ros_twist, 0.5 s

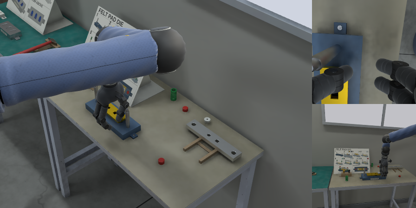R 707 -325 72, 0 0 -100, -91 41 0, 33, tips 0 -28 177, 15 27 178, -15 28 178. Base. Camera -422 -1036 1221, 71 33 -63, 42 -91 0

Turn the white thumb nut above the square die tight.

twist: {linear: {x: 0.105, y: 0.030, z: -0.003}, angular: {x: 0.00, y: 0.00, z: 0.00}}
gripper: {position: 0.034}
thumb: {thumb_x: 0.000, thumb_y: -0.006, thumb_z: 0.001}
index: {index_x: 0.000, index_y: 0.000, index_z: 0.000}
middle: {middle_x: 0.000, middle_y: 0.000, middle_z: 0.000}
cmd_vel: {linear: {x: 0.000, y: 0.000}, angular: {z: -0.002}}
